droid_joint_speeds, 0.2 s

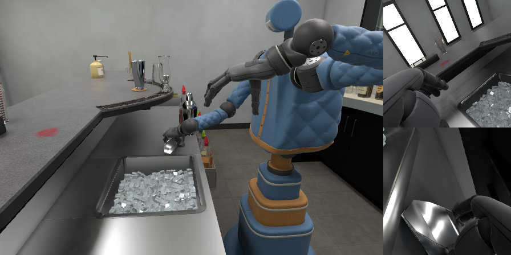R joints 39 -4 -47 64 -35 -101 55, 550 -148 832, -10 -56 -82, 88 -44 20, 59, tips 16 10 124, 27 84 124, 6 88 125, -16 84 121. L joints 65 110 -50 107 131 -53 -19, 393 486 1212, 17 -29 -94, -93 27 -25, 96, tips 17 13 122, 29 -106 123, 6 -107 125, -18 -107 121. Torso joints 405. Camera 540 1063 1360, -7 -94 -34, -100 8 -1

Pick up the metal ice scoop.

[0.00, 0.00, 0.00, 0.00, 0.00, 0.00, 0.00, 0.37, -0.005, -0.070, 0.005, 0.000, 0.035, 0.000, 0.000, 0.030, 0.000, 0.000, 0.015, 0.000, 0.00, 0.00, 0.00, 0.00, 0.00, 0.00, 0.00, 0.00, 0.000, 0.000, 0.000, 0.000, 0.000, 0.000, 0.000, 0.000, 0.000, 0.000, 0.000, 0.000, 0.000]
